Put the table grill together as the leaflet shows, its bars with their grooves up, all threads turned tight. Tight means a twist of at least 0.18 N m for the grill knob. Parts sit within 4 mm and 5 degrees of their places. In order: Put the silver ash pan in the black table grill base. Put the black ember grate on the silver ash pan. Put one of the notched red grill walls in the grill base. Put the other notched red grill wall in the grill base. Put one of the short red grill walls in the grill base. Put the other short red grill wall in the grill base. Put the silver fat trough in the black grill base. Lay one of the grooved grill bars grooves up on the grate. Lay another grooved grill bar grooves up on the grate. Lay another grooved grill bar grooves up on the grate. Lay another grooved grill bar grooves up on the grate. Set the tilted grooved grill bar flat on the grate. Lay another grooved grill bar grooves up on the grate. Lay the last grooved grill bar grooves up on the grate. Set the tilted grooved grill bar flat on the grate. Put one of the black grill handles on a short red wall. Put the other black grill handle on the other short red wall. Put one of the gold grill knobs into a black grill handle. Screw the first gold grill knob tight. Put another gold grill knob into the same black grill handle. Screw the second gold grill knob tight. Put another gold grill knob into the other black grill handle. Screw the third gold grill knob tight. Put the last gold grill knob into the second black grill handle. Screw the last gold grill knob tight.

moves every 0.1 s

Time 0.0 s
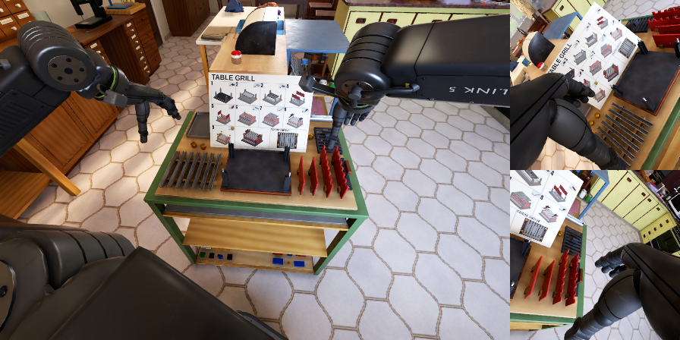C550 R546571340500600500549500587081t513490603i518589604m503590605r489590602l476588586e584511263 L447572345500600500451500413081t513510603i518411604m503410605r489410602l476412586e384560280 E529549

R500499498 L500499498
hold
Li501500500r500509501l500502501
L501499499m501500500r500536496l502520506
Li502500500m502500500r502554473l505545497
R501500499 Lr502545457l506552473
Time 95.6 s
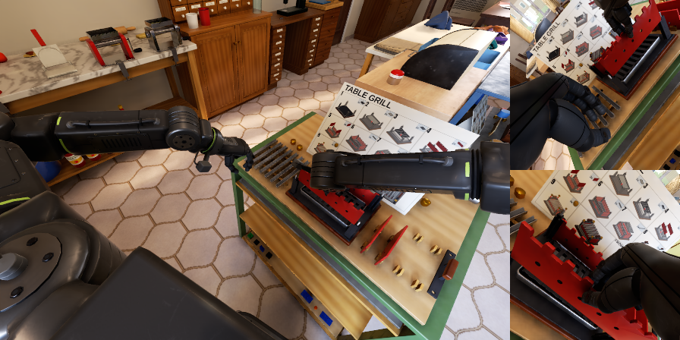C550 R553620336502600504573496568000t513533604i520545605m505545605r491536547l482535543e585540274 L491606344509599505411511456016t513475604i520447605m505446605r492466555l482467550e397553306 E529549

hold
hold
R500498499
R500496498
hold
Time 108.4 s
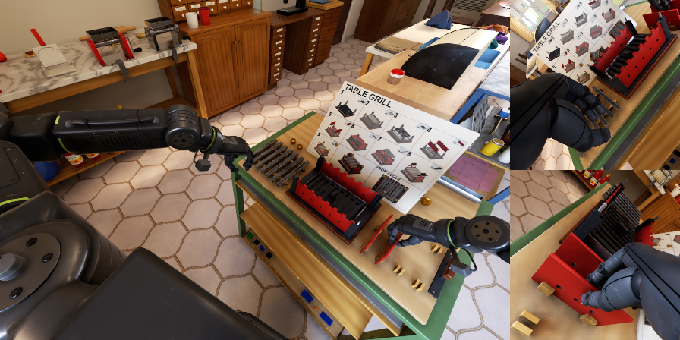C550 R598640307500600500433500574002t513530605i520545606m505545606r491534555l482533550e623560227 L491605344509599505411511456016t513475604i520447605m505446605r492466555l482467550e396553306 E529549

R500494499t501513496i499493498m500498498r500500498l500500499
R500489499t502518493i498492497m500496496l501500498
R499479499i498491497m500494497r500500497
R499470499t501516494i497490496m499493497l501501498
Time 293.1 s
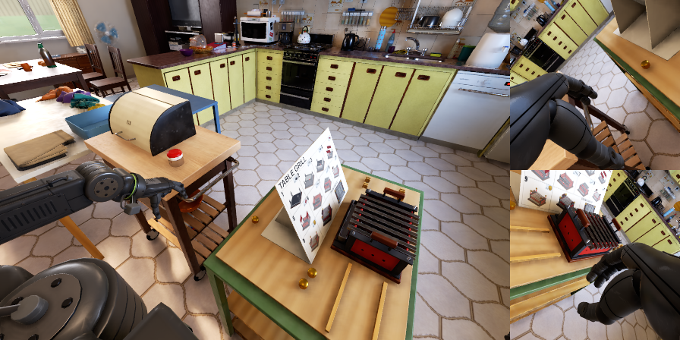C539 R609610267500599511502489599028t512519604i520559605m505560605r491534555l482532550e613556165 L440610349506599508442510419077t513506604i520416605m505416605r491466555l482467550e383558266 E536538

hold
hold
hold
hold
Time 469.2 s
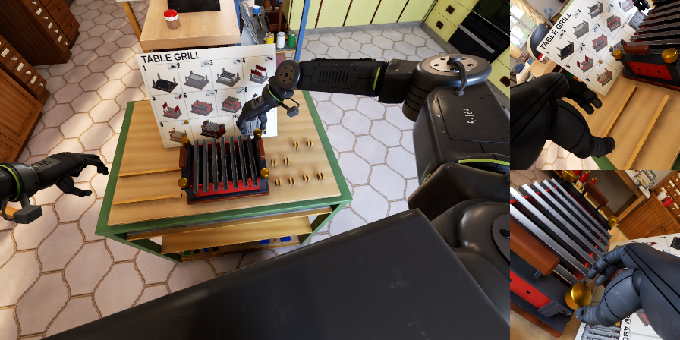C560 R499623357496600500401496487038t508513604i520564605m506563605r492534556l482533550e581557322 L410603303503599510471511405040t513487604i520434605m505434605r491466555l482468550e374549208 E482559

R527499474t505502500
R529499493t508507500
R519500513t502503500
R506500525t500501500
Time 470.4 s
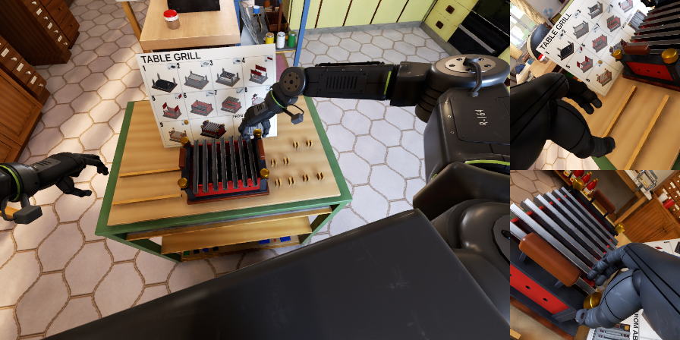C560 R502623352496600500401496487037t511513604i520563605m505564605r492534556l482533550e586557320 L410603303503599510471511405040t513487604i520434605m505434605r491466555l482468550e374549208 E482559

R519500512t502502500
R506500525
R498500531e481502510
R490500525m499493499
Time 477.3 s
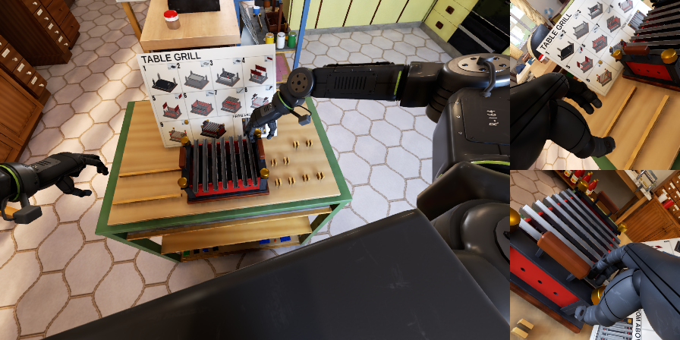C560 R506623352496600500401496487037t513515605i520563605m505564605r492534556l482533550e588556319 L410603303503599510471511405040t513487604i520434605m505434605r491466555l482468550e374549208 E482559

R501500528e485502508
R495500530
R484500519m499492499
R474499502m499497500
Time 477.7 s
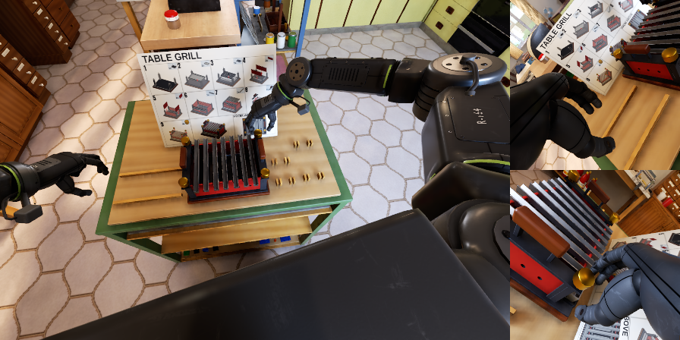C560 R505623361496600499401496486037t513515605i520565606m505564605r492534556l482533550e583557322 L410603303503599510471511405040t513487604i520434605m505434605r491466555l482468550e374549208 E482559

R478499479m500499500
R493498464m500501500e510493496
R516499469e524492489
R530499482t505505500
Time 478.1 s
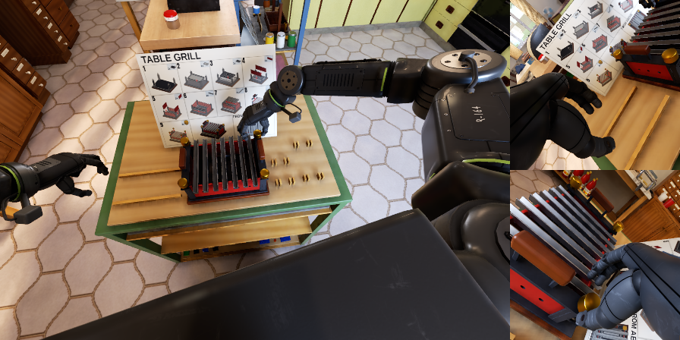C560 R501623352496600500401496486039t511511605i520563605m505563605r492534556l482533550e584555321 L410603303503599510471511405040t513487604i520434605m505434605r491466555l482468550e374549208 E482559

R526499504
R513500519
R501500529
R495500530
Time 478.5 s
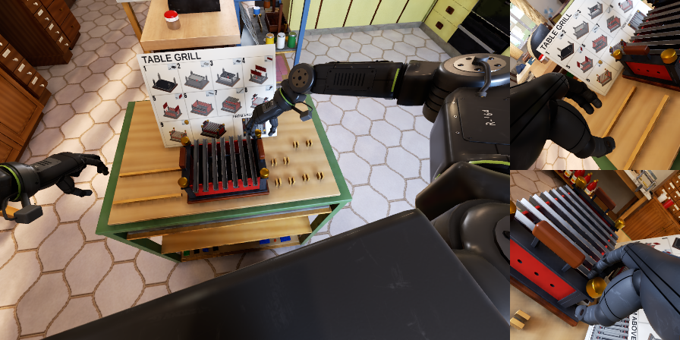C560 R506623357496600499401496486040t513515604i521566606m506570606r492534556l482533550e586556321 L410603303503599510471511405040t513487604i520434605m505434605r491466555l482468550e374549209 E482559

R484499519m499492499
R474499502i498494499m500497499e479497510
R478498479m500499500
R493498464i500499500m500501500
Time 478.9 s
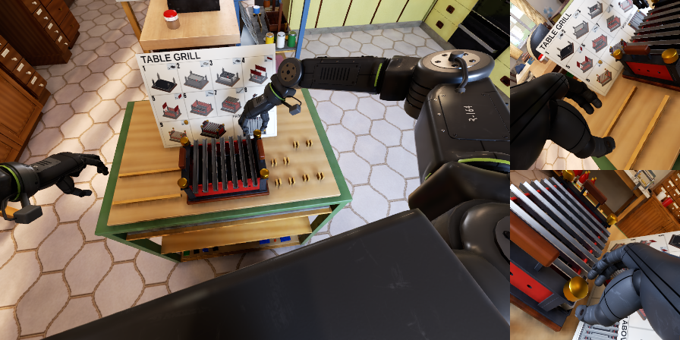C560 R499623358496600499401496487035t513515604i520563605m505562605r492534556l482533550e580556323 L410603303503599510471511405040t513487604i520434605m505434605r491466555l482468550e374549208 E482559

R516499469i500501500
R530499482
R526499504t503504500
R513500519t501501500
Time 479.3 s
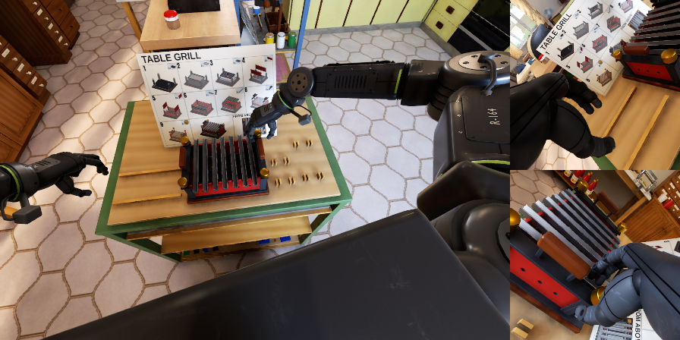C560 R506623352496600500401496487036t513515604i520564605m505564605r492534556l482533550e588555320 L410602303503599510471511405040t513487604i520434605m505434605r491466555l482468550e374549208 E482559

R501501529
R495501530
R484500519m499492499e476500512
R474500501i499494500m500497500
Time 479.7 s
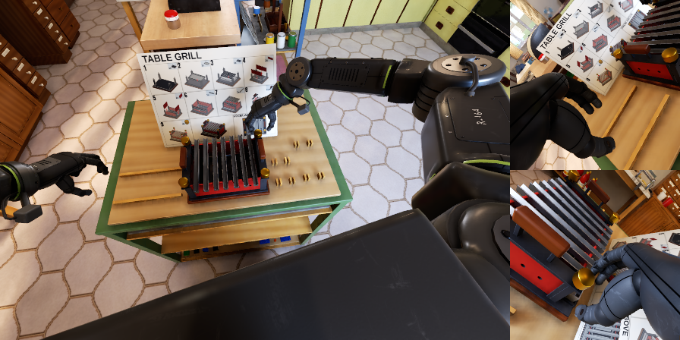C560 R505623361496600499401496486037t513515604i520566605m505564605r492534556l482533550e583557322 L410603303503599510471511405040t513487604i520434605m505434605r491466555l482468550e374549208 E482559

R478498479m500499500
R493498464i500499500m500501500
R516498469
R530499482
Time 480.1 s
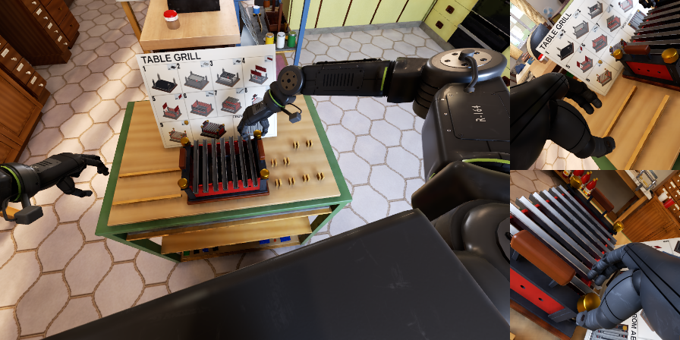C560 R500623352496600500401496487039t511512605i520563605m505563605r492534556l482533550e584555321 L410603302503599510471511405040t513487604i520434605m505434605r491466555l482468550e374549208 E482559

R526499504t503504500
R513500519t500501500
R501500529e485503508
R495500530m498494499e478502512
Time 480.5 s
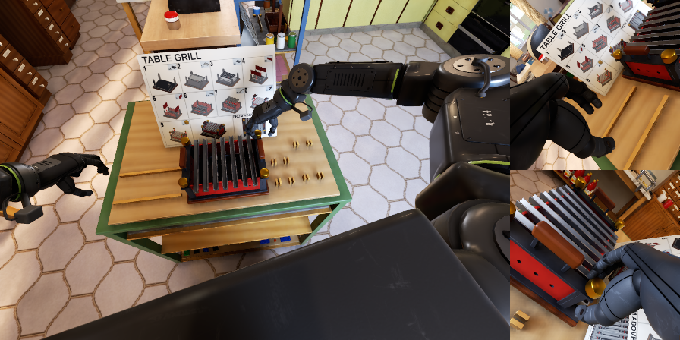C560 R506623357496600499401496486040t513515605i521566605m506570606r492534556l482533550e586556321 L410603303503599510471511405040t513487604i520434605m505434605r491466555l482468550e374549209 E482559

R484500519m499492499
R475499502i498494500m500497500
R479499478m501500500
R493498464m500501500
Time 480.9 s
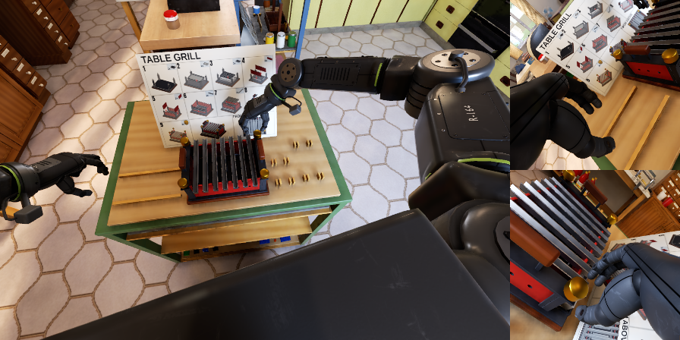C560 R499623358496600499401496486035t512515605i520563605m506563605r492534556l482533550e580556323 L410603303503599510471511405040t513487604i520434605m505434605r491466555l482468550e374549208 E482559

R515499469
R529499483t505505500e527496486
R526499504t503504500e512499494
R513500519i500501500
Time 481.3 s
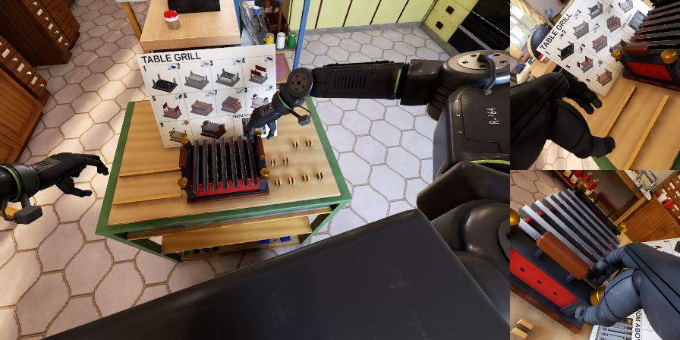C560 R506623352496600500401496487036t512515605i519563605m505564605r492534556l482533550e588554320 L410603303503599510471511405040t513487604i520434605m505434605r491466555l482468550e374549208 E482559

R501500528
R497500531
R492500523m498492499
R488501509i499494499
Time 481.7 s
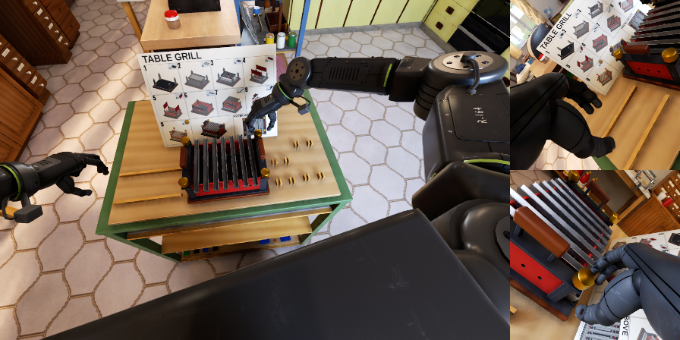C560 R505623361496600499401496486037t513515605i520567606m505564605r492534556l482533550e583556322 L410603303503599510471511405040t513487604i520434605m505434605r491466555l482468550e374549208 E482559

R490502490501500498500i500496500m500499500
R495503478501498496500i500499500m500501500
R500503480501490497500
R501502489501481498500e490503504
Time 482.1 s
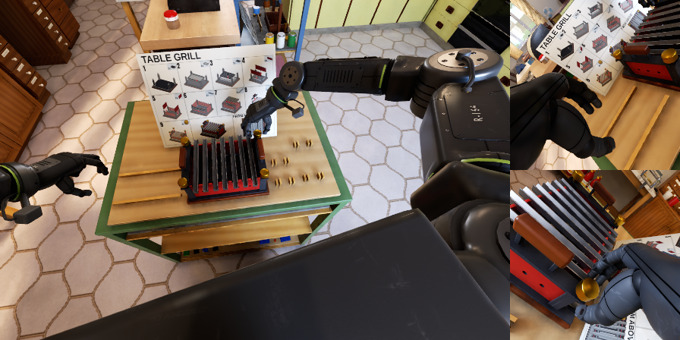C560 R503624357499600500401499483035t513516605i520563605m505563605r492534556l482533550e582556323 L410603303503599510471511405040t513487604i520434605m505434605r491466555l482468550e374549208 E482559

R501501497500475500500e484505506
R500500499500474500500t500499500
R500499499500481500500
hold
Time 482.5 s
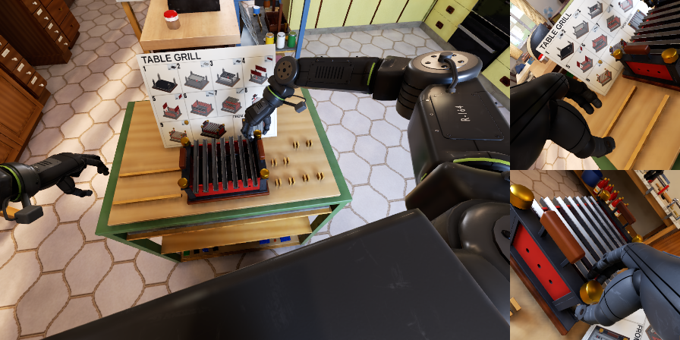C560 R502625356499600500410500455036t513515605i520563605m505564605r492534556l482533550e577558324 L410603303503599510471511405040t513487604i520434605m505434605r491466555l482468550e374549208 E482559

hold
hold
hold
Rt500503500i500497500m500497500
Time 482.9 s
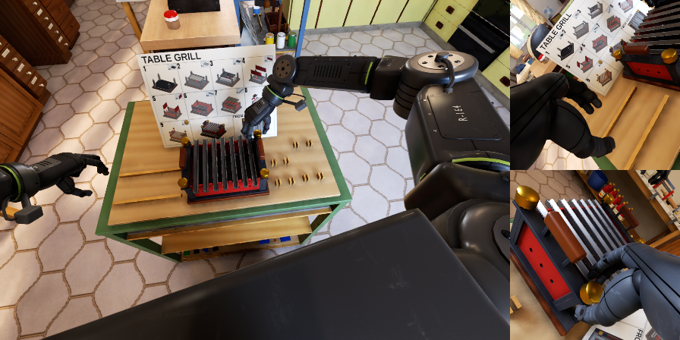C560 R503625356500600500412500453036t513515605i520563605m505564605r492534556l482533550e576558325 L410603303503599510471511405040t513487604i520434605m505434605r491466555l482468550e374549208 E482559

Rt500505500i500495500m500495500
Rt500505500i500495500
Rt500505500i500495500m500495500
Rt500504500i500495500m500495500
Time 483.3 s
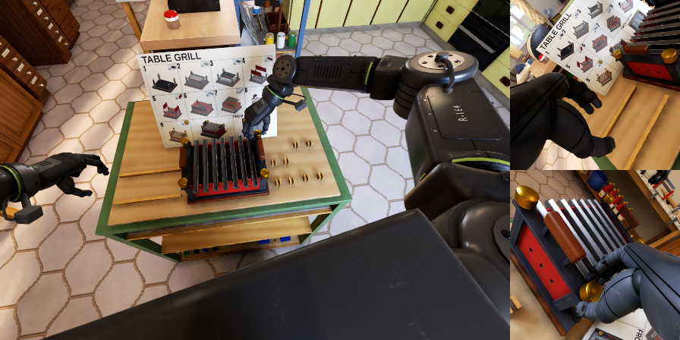C560 R503625356500600500412500453024t513520605i520557605m505558605r492534556l482533550e576558325 L410603303503599510471511405040t513487604i520434605m505434605r491466555l482468550e374549208 E482559

R501500499500501500500t500505500i500495500m500495500
R501500499500507501500t500505500i500495500m500495500
R501500498500514501500t499500500i500494500m501500500
R501499499500520500500t500507498i500497499m500497498
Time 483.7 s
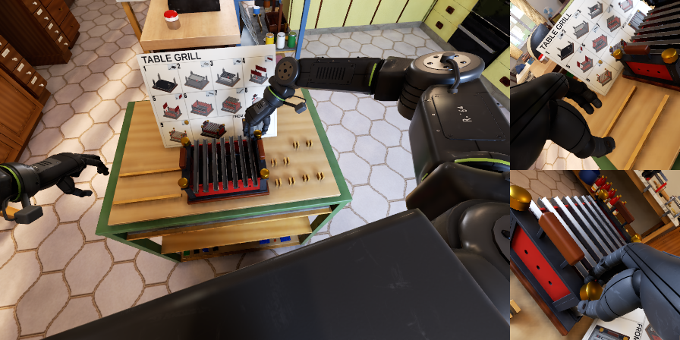C560 R503625356499600500407499463020t512521605i520553606m505555606r492534556l482533550e578557324 L410603303503599510471511405040t513487604i520434605m505434605r491466555l482468550e374549208 E482559

R501500499500522500500t502520493i499492497m500491496r500500498l500500498
R501500499500524500500t505531487i498487494m499485493e513491495
R501499499500524501500t506531486i497486494m499484493r500500497l501500498
R500499499500525500500t507531486i497486494m499483492l501501498
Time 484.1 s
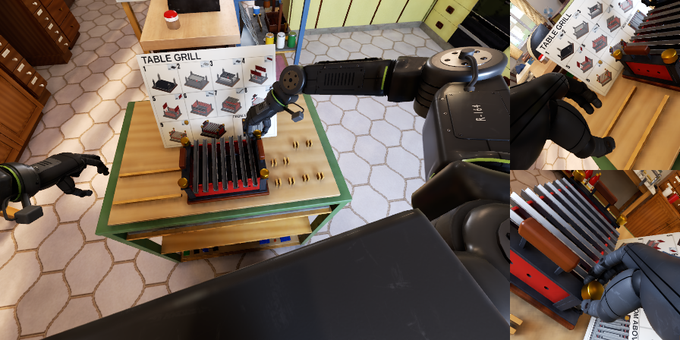C560 R503625356499600500400499491016t509525604i520552605m505555605r492534553l482533548e583555322 L410603303503599510471511405040t513487604i520434605m505434605r491466555l482468550e374549208 E482559

R500499500500524500500t507523491i497489496m500486494r500500498
R500499500500525500500t508523491r500500498l500500498e504484499
R500499500500525501500t509526490i497488496m500485494r500500498l500500498
R501499500500525501500t510530487i497486495m499483493r500500498
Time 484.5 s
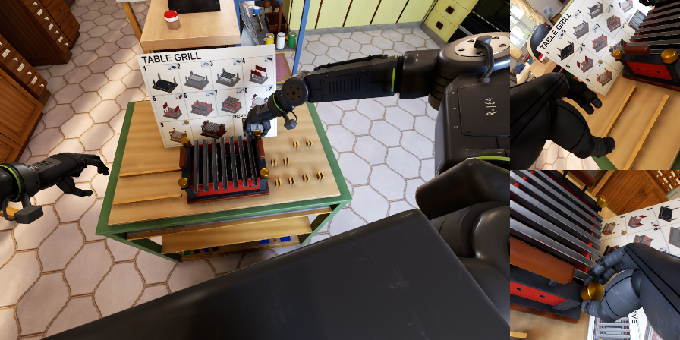C560 R502625356499600500402499521016t509524604i520552605m505555605r492534551l482534546e585550322 L410603303503599510471511405040t513487604i520434605m505434605r491466555l482468550e374549208 E482559

R501499500500523501500t511531486m499483492r500500498l500500498e500488500
R501499500500516500500i497485494m499482492r500500498
Rr500501498l500500498
hold
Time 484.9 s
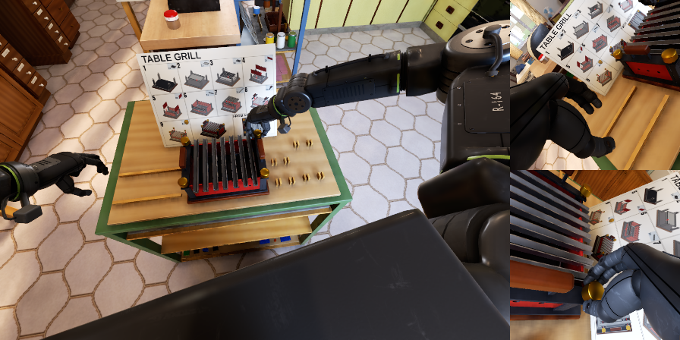C560 R502624356499600500407499537016t508525604i521551605m505555605r492534548l482534544e585546321 L410603303503599510471511405040t513487604i520434605m505434605r491466555l482468550e374549208 E482559

Rt514531486l500501499
R501499500500501500500
Rr499501499
hold
Rt512524491i497489496m499486494
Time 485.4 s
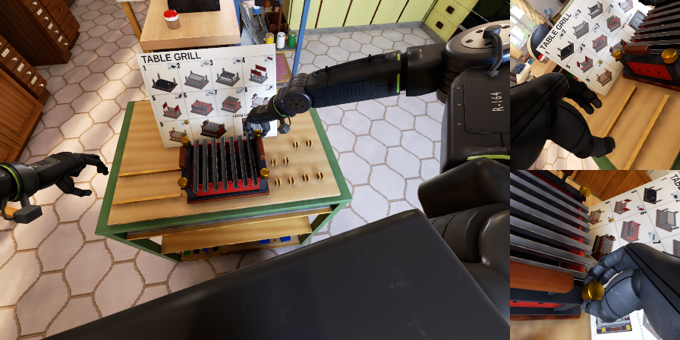C560 R502624356499600500407499537016t508524604i521551605m504555605r491535547l482535543e585546321 L410603303503599510471511405040t513487604i520434605m505434605r491466555l482468550e374549208 E482559

Rt504509498i499496499m500495498r501500500
Rt500499500i500501500m500501500r501499501
Rt500499500i500501500
R501499500t501498500i500502500m500502500
Rt501498500i500502500m500502500
